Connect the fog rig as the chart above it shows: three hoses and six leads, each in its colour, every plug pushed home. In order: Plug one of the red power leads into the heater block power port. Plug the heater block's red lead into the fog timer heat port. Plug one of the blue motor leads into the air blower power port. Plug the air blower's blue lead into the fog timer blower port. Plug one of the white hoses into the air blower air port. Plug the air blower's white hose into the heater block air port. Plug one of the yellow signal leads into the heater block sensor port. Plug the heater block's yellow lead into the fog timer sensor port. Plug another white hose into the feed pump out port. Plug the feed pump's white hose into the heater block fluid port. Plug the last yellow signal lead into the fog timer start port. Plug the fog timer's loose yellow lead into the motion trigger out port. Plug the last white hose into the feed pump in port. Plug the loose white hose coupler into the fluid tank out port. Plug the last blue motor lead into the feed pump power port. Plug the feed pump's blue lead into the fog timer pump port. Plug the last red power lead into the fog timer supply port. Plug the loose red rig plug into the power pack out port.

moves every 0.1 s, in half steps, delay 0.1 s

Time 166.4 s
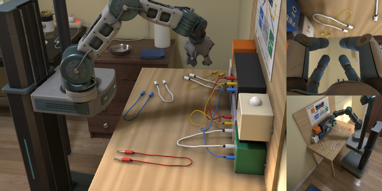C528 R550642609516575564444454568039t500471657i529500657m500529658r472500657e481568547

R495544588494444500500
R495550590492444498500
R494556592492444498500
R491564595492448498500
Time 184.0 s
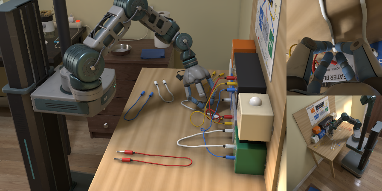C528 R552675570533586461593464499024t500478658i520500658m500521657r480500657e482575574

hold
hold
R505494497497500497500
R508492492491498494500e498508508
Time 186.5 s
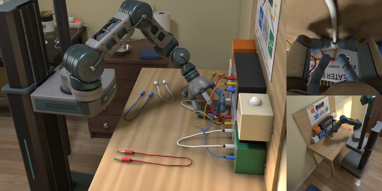C528 R561682560550571450585450515031t500475657i525500657m500525657r475500657e486585578

R500514500
Rt500503501i498500501m500495500r505500500
R501512498t500497501i504500501m500495500r505500500
R501514498t500504498i495500498m500493497r508500497
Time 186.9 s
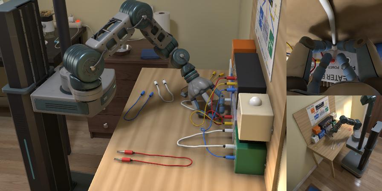C528 R561683560551570450585450515022t500480657i521500656m500521657r480500657e487585579

R501516498t500516492i477500488m500477486r524500486
Rt500525484i463500475m500464473r536500472
Rt500527482i460500470m500467473r533500472
Ri461500471m500471476r529500476
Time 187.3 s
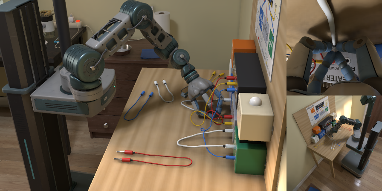C528 R561683560551570450585449515008t500483655i518500655m500509651r492500651e487586579

hold
Rr528500476
hold
R501500498
R499490498
R499484498498496499500
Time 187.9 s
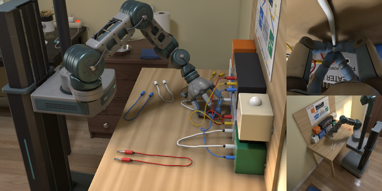C528 R561683560550571451585450515007t500483655i519500655m500509651r493500651e487585579

R498482499498490499500t500522487i467500477m500476482r523500482
R498484499500482500500t500517491i474500484m500483489r516500489
R498486499500476500500t500511495i482500491m500491495r509500495
R498488499500470500500i482500491m500491495r508500495
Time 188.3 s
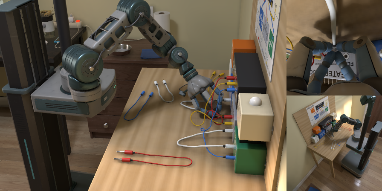C528 R561679560555570455583450524008t500482655i519500655m500510652r492500652e484582576

R500490500502466501500
R502492501502466501500t500513493i479500489m500488493r511500493e473482462
R502492499500466500500t500517491i474500485m500483489r516500489
R503492497500464500500t500520489i470500482m500480486r520500486
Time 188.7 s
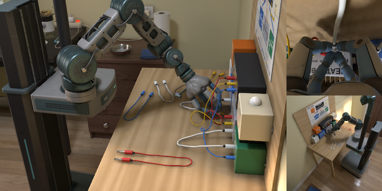C528 R561677561564571470575450543009t500482656i519500656m500510652r491500652e479577570

R507496498500466500500t500522486i467500477m500476482r524500482
R511496497502472501500t500525485i463500474m500473479r527500479
R515496498502480501500t500527482i460500469m500470475r530500475
R515496498500488500500t500526483r529500475
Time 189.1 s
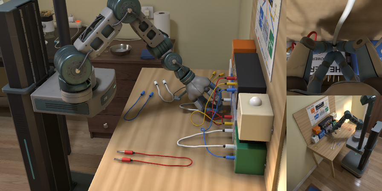C528 R563676561569571485564450558006t500484655i519500656m500509652r493500652e477574562

R511498499t500521487i465500475m500475481r524500481
Rt500515492i472500483m500482488r517500488
Rt500510496i479500489m500490494r509500494
Rt500509496i480500490r509500495
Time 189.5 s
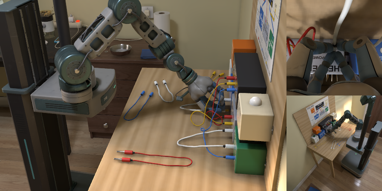C528 R565676560570571487562450561006t500485654i520500656m500510652r492500652e477574560

Rm500490494
R501500498
R505500497i480500490m500491495r509500495
R509498496t500509496i481500490r508500495
